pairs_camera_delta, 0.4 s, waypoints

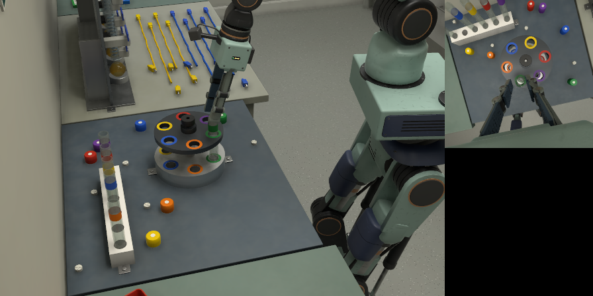R -21 -92 1250, -25 82 52, -25 -57 78, 35. Camera 853, -1 -80 -59

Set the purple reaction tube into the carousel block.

position x=-146 y=+2 z=-41 rotation rx=+0.6 ry=+1.8 rz=-2.4
